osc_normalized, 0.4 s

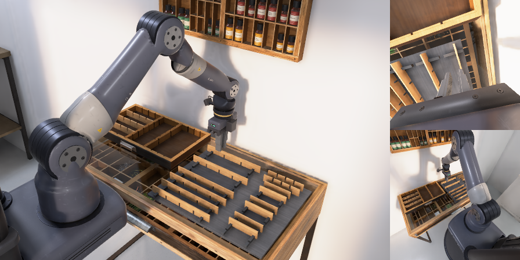R 606 -98 64, 0 0 -100, 100 -1 0, 17. Base. Camera -343 -670 780, 70 50 -51, 60 -80 3

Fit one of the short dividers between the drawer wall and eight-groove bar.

[-0.032, -0.582, 0.004, 0.000, 0.000, 0.000, 0.69, 0.000, 0.000, 0.000]
